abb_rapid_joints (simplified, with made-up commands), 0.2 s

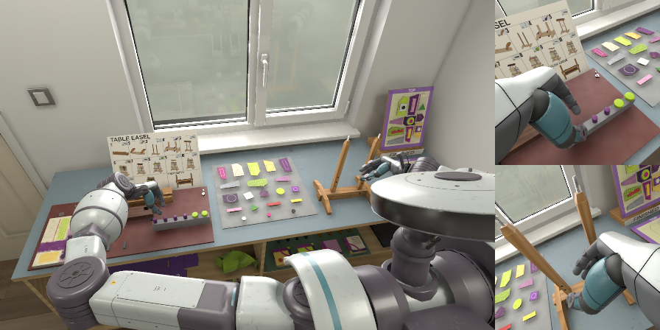R joints 51 76 -39 121 49 -43 102, 683 -316 230, 28 68 -68, 84 -52 -17, 38, tips 21 29 153, 30 87 155, 6 87 154. L joints 94 74 -84 76 118 -51 -17, 714 567 154, -18 -33 -93, -97 23 11, 12, tips 22 -34 152, 24 -78 154, 8 -54 92. Torso joints 478. Base. Camera -140 383 1112, 73 -16 -67, -19 -98 2
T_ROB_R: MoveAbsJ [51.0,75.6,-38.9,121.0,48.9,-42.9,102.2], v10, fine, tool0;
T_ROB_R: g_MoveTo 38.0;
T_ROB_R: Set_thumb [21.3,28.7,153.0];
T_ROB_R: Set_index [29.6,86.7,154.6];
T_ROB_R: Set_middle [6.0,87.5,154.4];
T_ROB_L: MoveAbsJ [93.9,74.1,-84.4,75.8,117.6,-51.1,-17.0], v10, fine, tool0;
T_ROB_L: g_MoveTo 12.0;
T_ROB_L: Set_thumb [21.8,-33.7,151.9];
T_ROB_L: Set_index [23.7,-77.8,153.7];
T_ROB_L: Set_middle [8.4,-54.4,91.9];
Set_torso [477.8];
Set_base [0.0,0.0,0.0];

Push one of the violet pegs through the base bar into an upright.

T_ROB_R: MoveAbsJ [53.7,66.6,-39.6,121.0,34.4,-56.4,107.6], v200, fine, tool0;
T_ROB_R: g_MoveTo 38.2;
T_ROB_R: Set_thumb [21.5,28.8,153.2];
T_ROB_R: Set_index [29.7,86.5,154.8];
T_ROB_R: Set_middle [6.2,87.9,154.4];
T_ROB_L: MoveAbsJ [92.6,73.0,-83.2,80.1,117.6,-49.1,-20.4], v300, fine, tool0;
T_ROB_L: g_MoveTo 14.5;
T_ROB_L: Set_thumb [21.4,-32.8,153.4];
T_ROB_L: Set_index [22.7,-81.6,154.9];
T_ROB_L: Set_middle [8.9,-54.4,93.2];
Set_base [0.0,0.1,0.0];
